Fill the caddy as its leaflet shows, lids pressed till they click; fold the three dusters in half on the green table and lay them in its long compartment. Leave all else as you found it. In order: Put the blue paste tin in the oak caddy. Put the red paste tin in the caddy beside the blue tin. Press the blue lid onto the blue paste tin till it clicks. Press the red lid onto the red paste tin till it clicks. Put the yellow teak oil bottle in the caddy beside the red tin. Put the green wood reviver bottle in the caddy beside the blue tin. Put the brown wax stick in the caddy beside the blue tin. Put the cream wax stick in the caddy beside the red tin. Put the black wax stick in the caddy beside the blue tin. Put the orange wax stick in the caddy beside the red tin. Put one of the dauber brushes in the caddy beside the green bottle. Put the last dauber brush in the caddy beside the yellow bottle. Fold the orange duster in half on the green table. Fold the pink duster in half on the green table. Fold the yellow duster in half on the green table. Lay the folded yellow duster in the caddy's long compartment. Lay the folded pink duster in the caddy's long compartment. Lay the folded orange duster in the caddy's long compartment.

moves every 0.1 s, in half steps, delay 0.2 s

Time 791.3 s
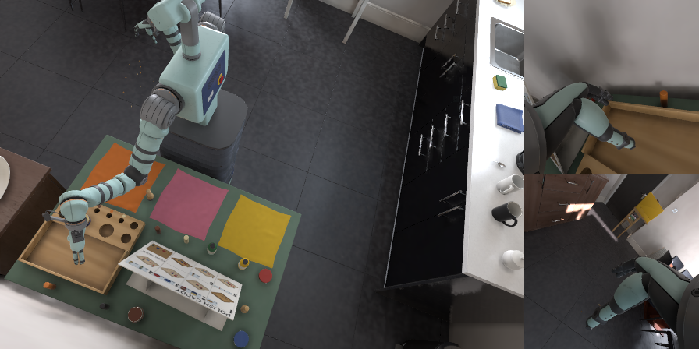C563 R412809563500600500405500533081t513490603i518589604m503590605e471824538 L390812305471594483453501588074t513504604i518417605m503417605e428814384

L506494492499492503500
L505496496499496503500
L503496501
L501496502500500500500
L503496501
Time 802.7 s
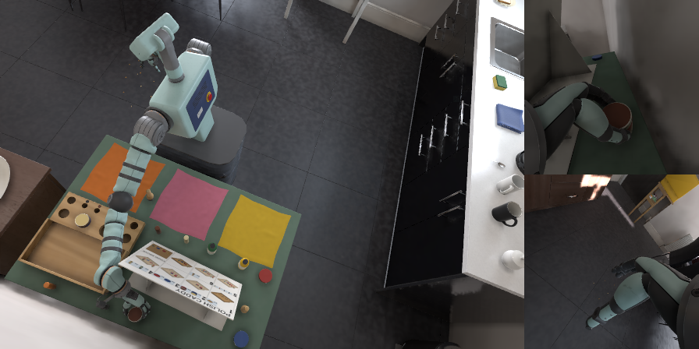C563 R410862564515599495407515532081t513490603i518589604m503590605e469868536 L444846256496582443400500507050t513494605i518431605m503430605e417821357

Lt501486499i499505499m500503499
Lt501476497i499511498m500507498
Lt501473496i499515498m500509498
Lt501475496
Lt501474495i500517497m501511498
hold
Lt500474495
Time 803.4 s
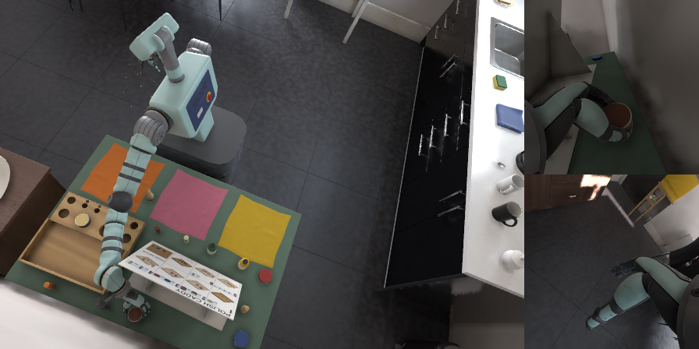C563 R410862564515599495407515532081t513490603i518589604m503590605e469868536 L444846256496582443400500507046t513491605i517434605m503432605e417821357

L501496502
L501488502
L501476502
L499458503
L494444506
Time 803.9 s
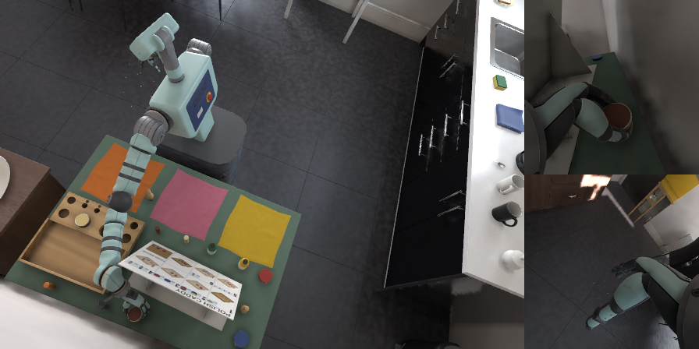C563 R410862564515599495407515532081t513490603i518589604m503590605e469868536 L443845256496582443400500507045t512491605i518434605m504432605e417821357

L486442509500502500500
L479448513500504500500
L472456516500508500500e476500510
L465464520500510500500t503474495
L462468524500510500500
